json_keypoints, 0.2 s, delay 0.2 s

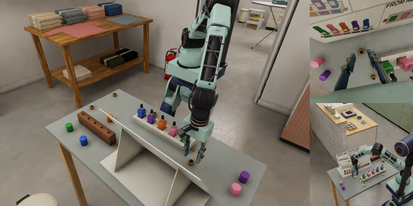R 473 317 58, 0 0 -100, 1 -100 0, 46. Base. Camera 994 540 701, -63 -52 -58, -65 76 2
{"arm": {"points": [473.3, 316.2, 178.3, 472.4, 349.4, 58.4, 473.1, 283.8, 58.2]}, "base": [0.0, 0.0, 0.000]}

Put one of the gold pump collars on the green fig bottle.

{"arm": {"points": [472.9, 315.9, 175.9, 472.5, 349.4, 56.1, 473.2, 283.8, 55.7]}}
